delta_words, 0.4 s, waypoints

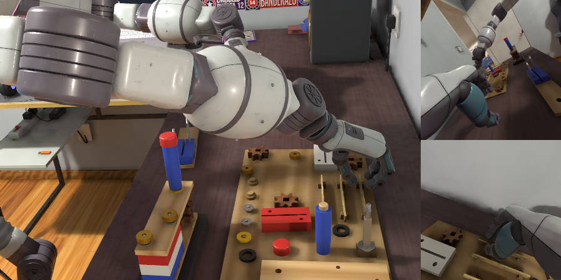R 259 589 906, 11 96 25, 98 -6 -18, 15, tips 21 40 153, 33 75 154, 9 76 154. L 33 536 1277, 9 90 -42, -17 43 89, 60, tips 21 -18 154, 30 -99 155, 6 -99 154. Base. Camera 634, -4 46 89, 100 10 0

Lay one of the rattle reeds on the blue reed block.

R right 1 down 11 tipaway 0 open 1t500499501i500500500m500500500 L right 0 close 1t500500500i500500500m500500500 B500500500
